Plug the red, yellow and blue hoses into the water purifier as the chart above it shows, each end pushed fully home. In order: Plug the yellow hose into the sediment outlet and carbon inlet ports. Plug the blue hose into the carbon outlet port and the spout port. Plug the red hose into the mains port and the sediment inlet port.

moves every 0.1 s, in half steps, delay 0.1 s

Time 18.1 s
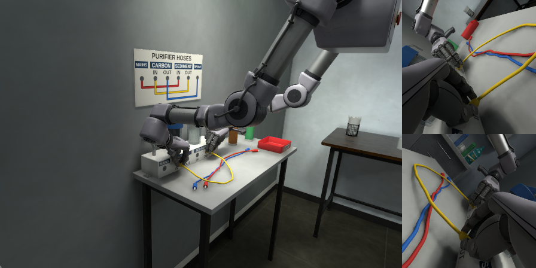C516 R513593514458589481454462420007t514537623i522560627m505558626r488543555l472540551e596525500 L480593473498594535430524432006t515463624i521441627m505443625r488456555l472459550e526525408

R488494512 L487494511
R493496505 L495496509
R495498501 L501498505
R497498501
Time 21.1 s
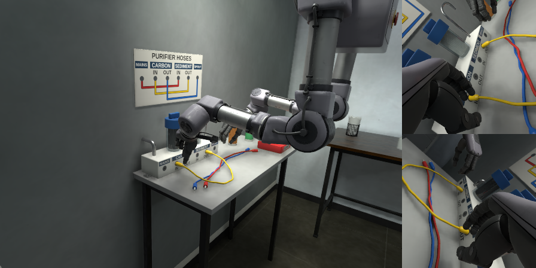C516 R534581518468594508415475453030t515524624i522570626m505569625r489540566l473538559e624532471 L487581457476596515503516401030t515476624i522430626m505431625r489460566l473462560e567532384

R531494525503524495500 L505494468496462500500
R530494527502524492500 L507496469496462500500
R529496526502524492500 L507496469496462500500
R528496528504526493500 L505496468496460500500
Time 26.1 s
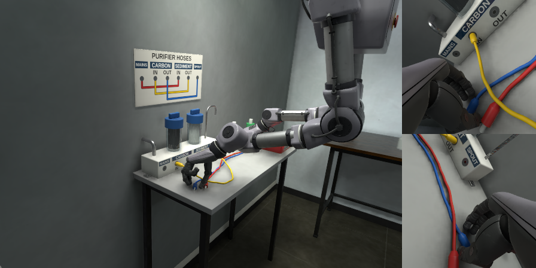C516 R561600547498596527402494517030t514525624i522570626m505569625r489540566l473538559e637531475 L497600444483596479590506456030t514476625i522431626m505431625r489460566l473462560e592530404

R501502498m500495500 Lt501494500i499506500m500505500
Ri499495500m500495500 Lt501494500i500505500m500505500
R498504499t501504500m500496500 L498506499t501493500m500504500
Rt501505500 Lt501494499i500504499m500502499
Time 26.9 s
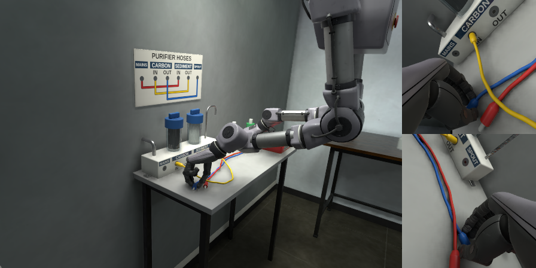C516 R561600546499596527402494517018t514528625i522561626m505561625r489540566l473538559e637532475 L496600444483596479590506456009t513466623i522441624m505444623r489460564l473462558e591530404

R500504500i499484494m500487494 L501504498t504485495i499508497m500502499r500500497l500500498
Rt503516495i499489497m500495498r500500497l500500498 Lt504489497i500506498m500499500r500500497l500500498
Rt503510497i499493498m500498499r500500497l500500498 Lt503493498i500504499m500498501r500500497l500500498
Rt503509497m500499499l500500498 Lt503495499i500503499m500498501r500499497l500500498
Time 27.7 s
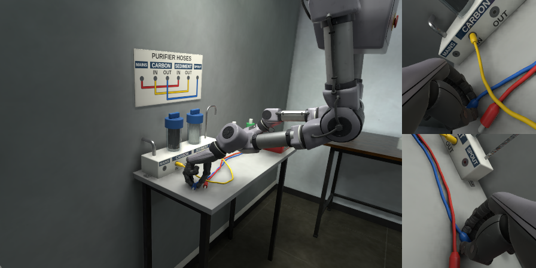C516 R560600546498596527402493517008t514534623i521559625m505555623r488541559l473538554e637532475 L496600444483596479590507456008t513466623i521442625m505444623r488459558l473461553e592530404

R503502499t507540478i498474488m500482490r500501498l500501498 L503504499498502499500t508460478i498524488m500516491l500499499
R503498499500494500500 L504500498500510500500i498525489m500517491r500499499l500499498
R504494500499488502500r500501499l500501499 L504494498500518500500
R504486500501482503500t509536481i498477489m500483490r500501499 L504486498502528501500t510465482i498522490m500516491r500500499
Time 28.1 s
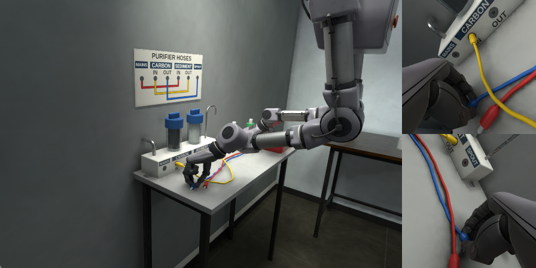C516 R561600546497596527401493514007t511535623i521558625m505555624r488542557l472539551e639532476 L496600444482596480588507452006t510464623i521442625m505443623r488457557l472460551e592530402

R500478500500478504500t509529487i498481492m500486493r500501499l500501499 L500478500503536502500t510471487i499518492m500513493r500500499
R494474494499476506500t509530486m500486492 L499472502503538502500t510473488m500512494
R491474492499474506500 L500470507503536502500t509468485i498520491m500514493
R485478486497476505500t507529487m500488493 L503472515504536500500t508472488i499518492m500511494
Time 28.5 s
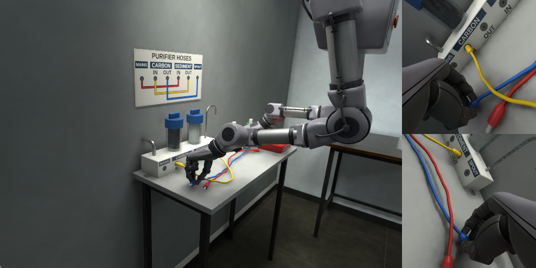C516 R560595545489596525401490498007t513534623i521558626m505555624r488543556l472541550e642532479 L496595445476596488573509432007t513465623i521442625m505444623r488457556l472460551e593529396

R480482483498476503500t507531486i498480491m500487493 L503474523504540500500
R475488479499476506500t507529487i498481491m500488493 L500476528503540502500t508469486i498519491m500512493
R475494479499476506500 L500478528502538501500t508465483i498521490m500514492
R477496480498476503500 L503482530503536499500t509462479i498524488m500515490
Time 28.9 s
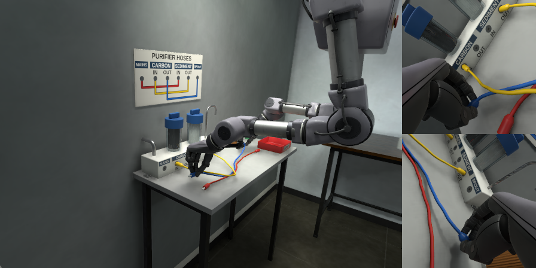C516 R555592541481596522403486479007t514534623i521558625m505555624r488543555l472541550e641533481 L497590450473596497550512414007t513465623i521442625m505444623r488457556l472460551e589530393

R474496478498476503500 L503486530504538500500t510460478m500517490
R474498478499476506500 L501488531504538500500
R476500477499476506500 L502490532504536500500
R475500479499476506500 L503494534504536500500
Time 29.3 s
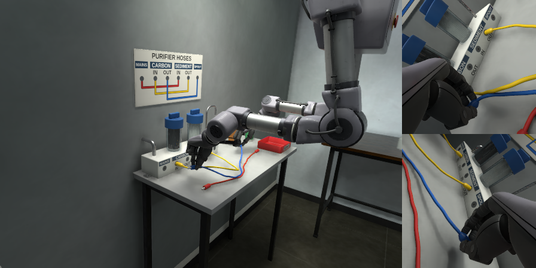C516 R550591536474595517409482462007t514534623i521558625m505555624r488543555l472541550e637533484 L497586457473596507524514404007t512465623i521443625m505444624r488457556l472460551e582531391

R475500479497476505500 L503496534504538500500
R474500478497476505500 L503500534504538500500
R473500479500476504500 L504502533503538502500
R475502479500476504500 L504504533503538502500
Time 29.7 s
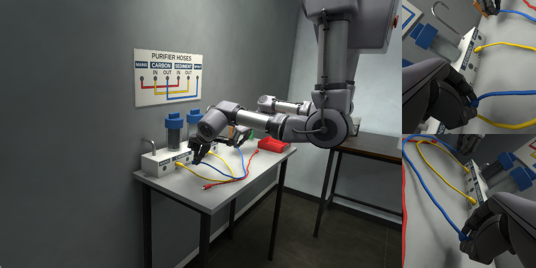C516 R544591531468594511418478447007t514534623i521558625m505555624r488543555l472541550e632533486 L498586465475595517496517401007t512465623i521442625m505444624r488457556l472460551e574532393

R476502477497476505500 L504506533504538500500t510461478i498525487m500517489
R475502479497476505500t506528488 L503506534504536500500
R473504479498476503500 L501508533503536499500
R473504479500474504500 L500510532503538499500
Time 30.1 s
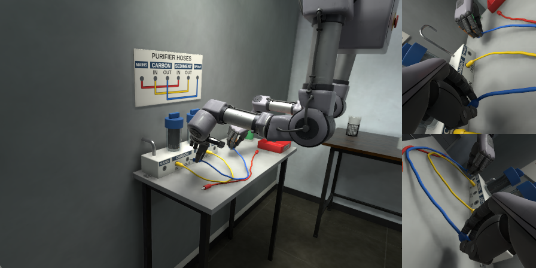C516 R538592526463593504430475433007t514534623i521558625m505554624r488543555l472541550e626533490 L499587473480594526469519407007t512465623i521443625m505444624r488457556l472460551e565533398

R472502481499476506500 L496512530503538502500
R472504484497476505500 L493516528503538502500
R473504491498476503500 L490518524503536499500
R475504499500476504500 L487516518503538499500
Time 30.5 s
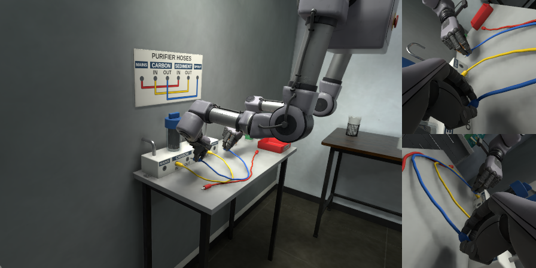C516 R532593522460591496445472422007t514534623i521558625m505554624r488543555l472541550e618531495 L499590479487594533444521420006t512465623i521442625m505444624r488457556l472460551e553532406

R479504504499476506500 L488514512503536502500
R485506505498480503500 L490512508502530501500
R491504504499488502500 L494510506500522500500t510465482i498523488m500516490
R495502501499494502500 Lt509471487i498520490m500513492
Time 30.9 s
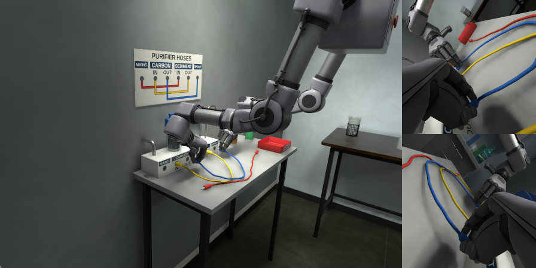C516 R528593522458590489459470414007t514534623i521558625m505554624r488543555l472541550e612529501 L497593482495593537426522437007t512465623i521442625m505444624r488457556l472460551e544529413

L500502500500502500500t509473488i498519491m500512493
L503500499
Lm500511494
hold
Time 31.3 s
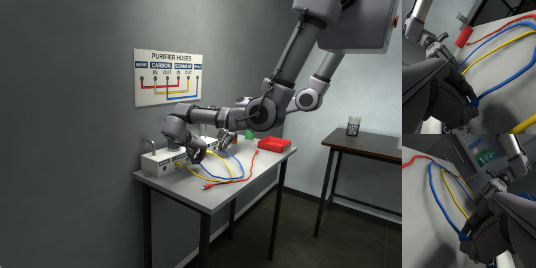C516 R527594522458590488460469414007t514534623i521558625m505554624r488543555l472541550e611529502 L497593482496593537424522439007t515466624i521442625m505445623r488457556l472460551e543529414

hold
R497498501501498498500 L498498503496502500500
R494498503499496497500 L494498506489502498500t505472488
R491496507 L490496508487502499500
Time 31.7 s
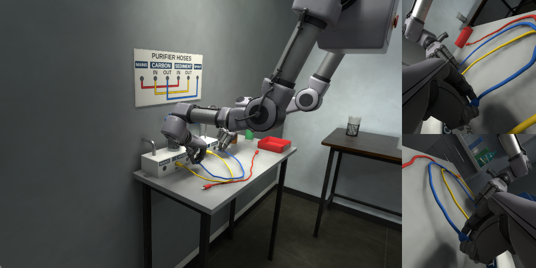C516 R527593522458590488461470413007t514534623i521558625m505554624r488543555l472541550e610528503 L496593483497594535423520439007t515466624i521442625m505445623r488457556l472460551e542529416

R491498507498498499500 L490498508487502502500
R493500505 L493498508
R491500507 L491500507
R491500507 L491500504
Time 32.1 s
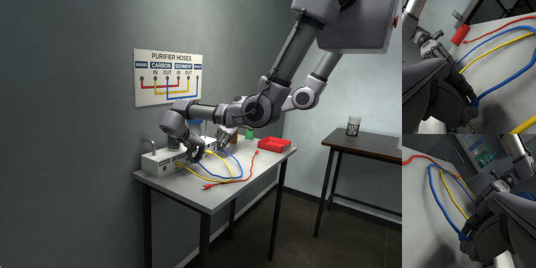C516 R525593524459590486462469413007t514534623i521558625m505554624r488543555l472541550e608527505 L495593484497596529423516438007t514466624i521442625m505445623r488457556l472460551e541528420

R491500507 L491500507
R489500510 L490500508
R485498514t507533485i498478490m500486492 L484498511t505468485i498522489m500512492
R481496521t507536482i498476489m500484491 L475496515t505464482i498524488m500514491
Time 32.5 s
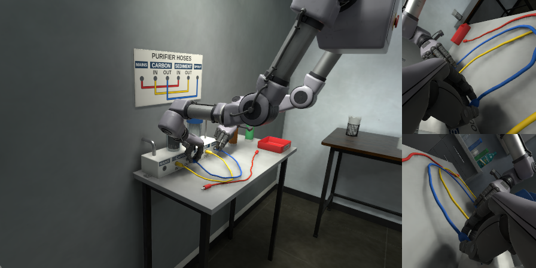C516 R524594525460590486462469413008t515534623i521558625m505554623r488543555l472541550e606526507 L494593485497596528423516438007t515466624i521442625m505445623r488457556l472460551e539527421

R478492526t507540478i498474486m500483489 L468494516t506461479i498526486m500516490
R476492530t507539479i498473486m500482489 L464492518
R474492533 L463490520t506463480i498527486m500518489
R471490534t506537480m500481488 L462488522t507461477i498524489m500517491
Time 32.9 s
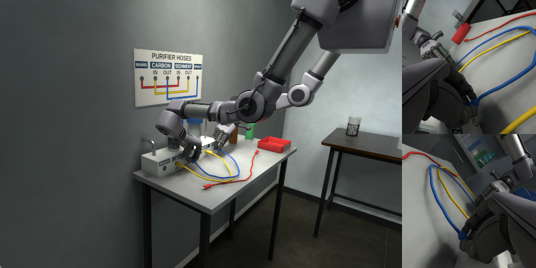C516 R523593526460590484462468413007t515536623i522560626m505555624r488543555l472541550e603524511 L492594485499596528423517439007t514463623i522440626m505443623r488457556l472460551e535524424

R470490536t505539477i498474488m500481489 L459488522
L461488523
R471488534505502503500
hold
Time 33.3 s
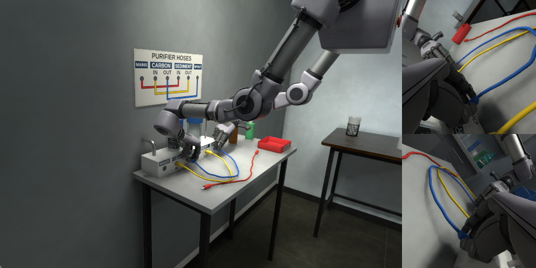C516 R523593527461591484462468413006t515538622i522561626m505557625r488543555l472541550e602523512 L490593486499596528423517439006t515460622i522437627m505441625r488457556l472460551e533524425

R476492525
R481494517 L479492516
R488494509 L488494512
R492496502 L498494508501498503500
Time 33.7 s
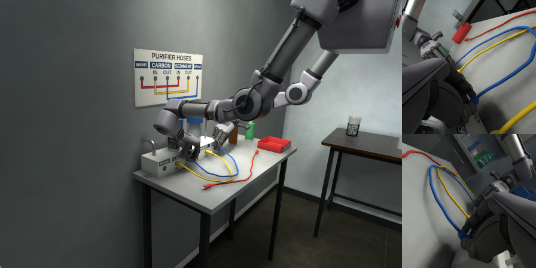C516 R523593527460591485462469413006t515538622i522562626m505557625r488543555l472541550e603524511 L490593486498596528423516439006t515460622i522437627m505441625r488457556l472460551e535525424

R497498498 L503496506
R497498498 L501498505
L501498505
hold
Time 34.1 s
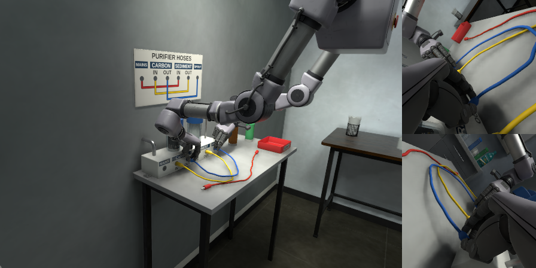C516 R523593527460590486462470413006t514538622i522561626m505556625r488543555l472541550e604525509 L491593486497596528423515438006t514461622i522438626m505442624r488457556l472460551e537526423

hold
R498500499t503521491i499486495m500490495 L501500503t503480491i499514495m500510495
R500500500t500501500i500500501m500499500 L503502499t500499500i500500501m500501500
Rt500499500i500501500m500501500 Lt500501500i500499500m500499500
hold
Rt500501499i500500499m500501499 Li500499499m500499499
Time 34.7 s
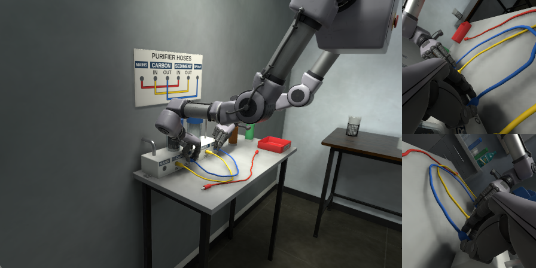C516 R523593527459590486462469413010t514535623i522563627m505558625r488543555l472541550e605526509 L491593486497596528423516438010t514464623i522437627m505441625r488457556l472460551e537526422

Rt500500499i500501499 L501500498t501500500m500499500
R503494499t500497499i500505499m500505500r500500501 L504496498t501504500i500495500m500495500
R505486496t501491501i501508499m500511500r500498505l500499504 L505490496500498500500t501508500i500496499m500493500r500502505l500501504
R509480493501508498500i501505500m500509501r500497506l501497505 L507482495500492500500t501507501i500498499m500495500r500503506l501503505
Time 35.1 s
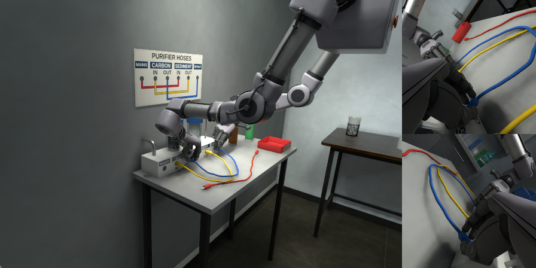C516 R523592527459590486462470413016t514533622i522566626m505561625r488543556l472540551e606526508 L491592485497596528423516438016t514466623i522433626m505437625r488457556l472460551e538526421

R514476492500516496500r500498507l501498506 L510476492498482499500r500502508l501502506
R523472493500522496500t500498501i500499500r500499505l500499505 L515476483497472501500t500502501i500501500m500500501l500501505
R533474496501526494500r500500504 L517478475499464502500r500500504
R542480499501530494500l500500502 L519486467499462502500
